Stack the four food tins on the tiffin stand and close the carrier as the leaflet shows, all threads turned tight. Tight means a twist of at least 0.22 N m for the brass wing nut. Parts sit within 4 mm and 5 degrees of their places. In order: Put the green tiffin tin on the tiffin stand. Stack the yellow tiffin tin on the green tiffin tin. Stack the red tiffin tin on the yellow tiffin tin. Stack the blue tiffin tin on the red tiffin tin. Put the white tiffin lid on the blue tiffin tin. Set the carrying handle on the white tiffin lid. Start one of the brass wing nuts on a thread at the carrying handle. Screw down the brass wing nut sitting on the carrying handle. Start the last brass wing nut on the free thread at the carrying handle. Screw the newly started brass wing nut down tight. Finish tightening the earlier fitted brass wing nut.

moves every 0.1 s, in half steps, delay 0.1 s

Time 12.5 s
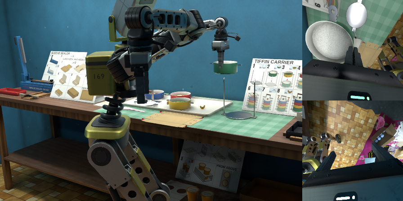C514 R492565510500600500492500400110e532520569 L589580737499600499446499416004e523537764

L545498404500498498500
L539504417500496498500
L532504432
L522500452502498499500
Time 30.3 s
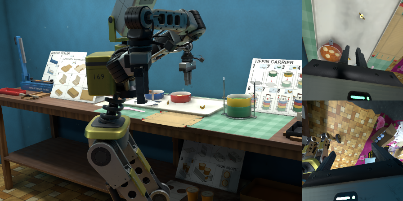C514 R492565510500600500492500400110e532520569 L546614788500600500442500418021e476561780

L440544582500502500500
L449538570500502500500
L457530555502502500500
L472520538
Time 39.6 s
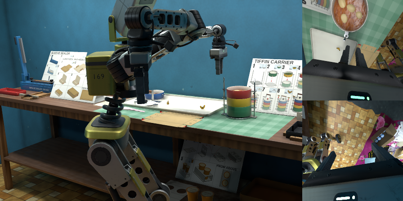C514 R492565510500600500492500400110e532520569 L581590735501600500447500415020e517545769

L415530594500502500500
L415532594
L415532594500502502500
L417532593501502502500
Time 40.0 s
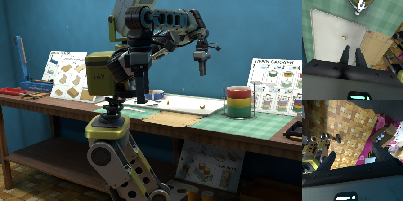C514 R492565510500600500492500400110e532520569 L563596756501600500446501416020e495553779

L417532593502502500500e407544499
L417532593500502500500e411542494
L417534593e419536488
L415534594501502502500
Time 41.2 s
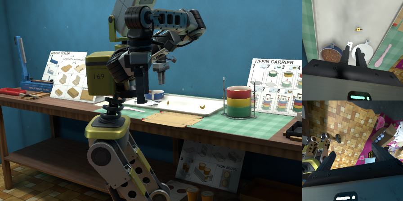C514 R492565510500600500492500400110e532520569 L509617817500600500443500418020e452569773

L428530581e511496505
L442528568e517496506
L461526548e519500507
L481526528
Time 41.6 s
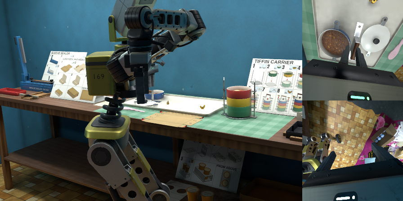C514 R492565510500600500492500400110e532520569 L493623834500600499441500419020e454568774

L495520511
hold
L500502500502500500500
hold
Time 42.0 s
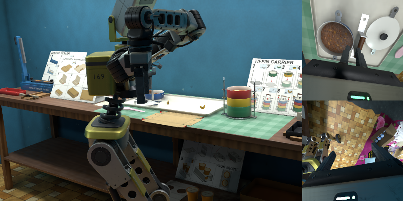C514 R492565510500600500492500400110e532520569 L490627838500600500441500419019e456569775

hold
hold
L509490498500486500500
L519480497500466500500
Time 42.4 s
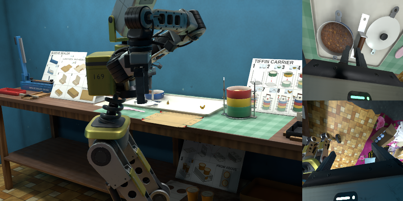C514 R492565510500600500492500400110e532520569 L490627838500600500442500419020e456569775

L531482493500444500500
L535494490500428500500e515506506
L538504489498420500500e517510504
L537512491500424500500e517510504
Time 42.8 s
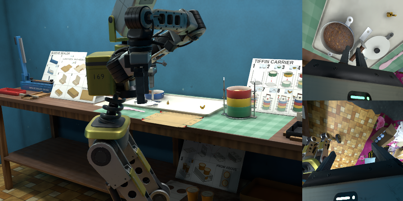C514 R492565510500600500492500400110e532520569 L497625836500600500482500402020e458568775

L524536494500448500500
L511558497500476500500
L502562500500492500500
L502548500500498500480
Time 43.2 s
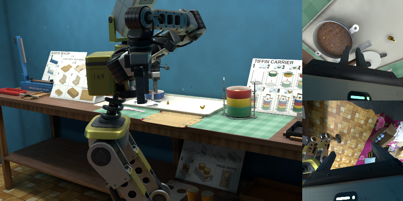C514 R492565510500600500492500400110e532520569 L501634835500600500514500401020e461571776

L500526500
hold
L498508500
hold
hold
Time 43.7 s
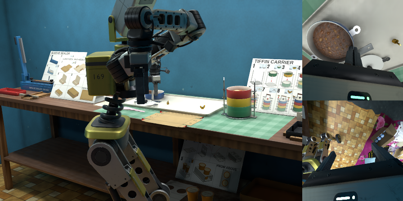C514 R492565510500600500492500400110e532520569 L502637835500600500515500401002e462572776

L498486500
L500462500e492494498
L505426495e486488497
L514404485
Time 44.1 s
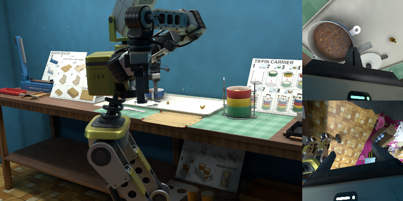C514 R492565510500600500492500400110e532520569 L502632835500600499515499401002e462571776

L531406468
L548422450500500500500
L560442435e498500500
L568458426500498500500
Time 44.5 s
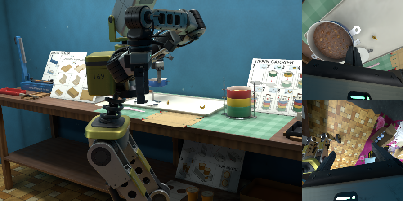C514 R492565510500600500492500400110e532520569 L511613825500600500515500401002e459567776

L573466423
L574470420e515480508
L572470419500498500500
L572470419
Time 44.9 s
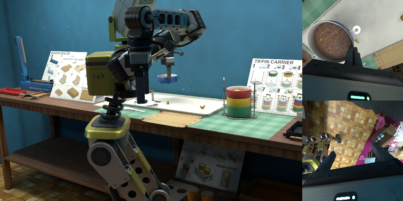C514 R492565510500600500492500400110e532520569 L524607810500600500516500401002e461566777

L573470421
L573470421
L571470421500498500500
L571470421
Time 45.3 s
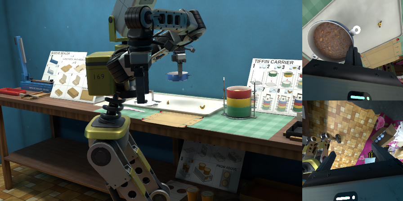C514 R492565510500600500492500400110e532520569 L539601793500600500517500402002e469562779

L571470421500498500500
L571470421
L573470421
L573468421500498500500
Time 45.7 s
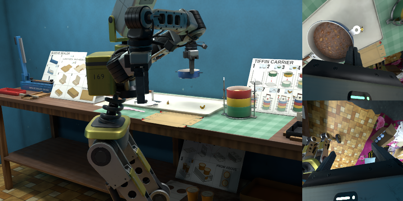C514 R492565510500600500492500400110e532520569 L557594773500600499519499402002e487556780

L571468423
L571470423e577466480
L571470421e578462476
L573470421502498499500e580460469
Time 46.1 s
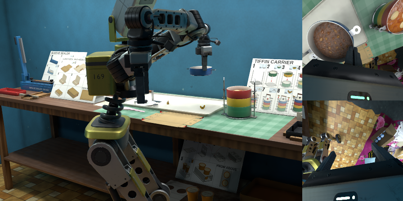C514 R492565510500600500492500400110e532520569 L572587756500600499520499402002e504549776

L571476421
L571478421500498500500
L574484420
L574490420500498498500
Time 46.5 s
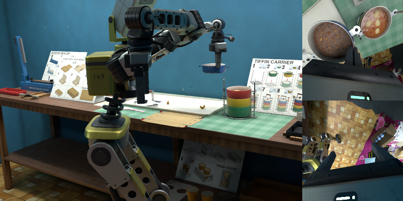C514 R492565510500600500492500400110e532520569 L585584741499600499521499402002e518544769

L574494420
L574498420
L574502420500498500500
L569508422
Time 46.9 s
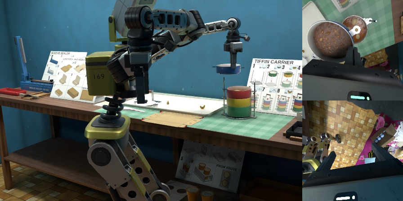C514 R492565510500600500492500400110e532520569 L601583723500600498522499403002e534540755

L551528445502498499500
L530546470
L512544493
L502530499
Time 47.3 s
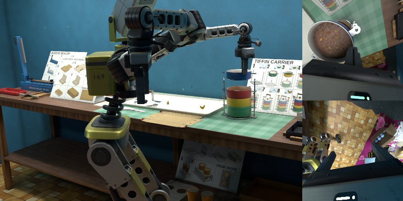C514 R492565510500600500492500400110e532520569 L611590713500600499523499403002e544542741

L500514502
hold
hold
hold
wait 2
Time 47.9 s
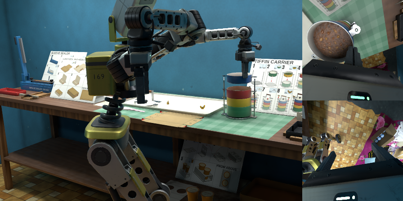C514 R492565510500600500492500400110e532520569 L611593713500600499524499403002e545544742

hold
L498504500504500501500
L497510497506500501500
L497512497
L498510500
L500510502
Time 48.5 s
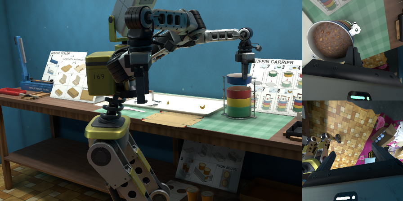C514 R492565510500600500492500400110e532520569 L611595712499600501523501403002e545544741

L500512500
L500514500502500500500
L500516500
L500516500
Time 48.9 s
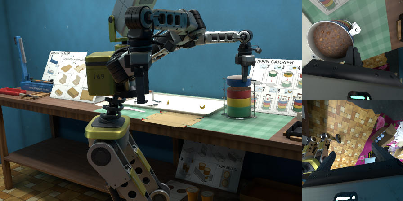C514 R492565510500600500492500400110e532520569 L610598713499600501524501403002e545545741

L500516500
L500516500
L500516500
L500510500
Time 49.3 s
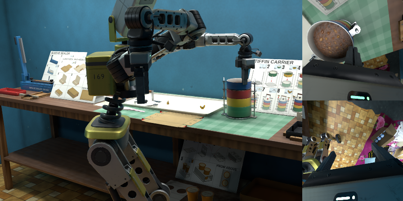C514 R492565510500600500492500400110e532520569 L611602713499600501524501403002e545547741

hold
hold
L498504500500500500518
hold
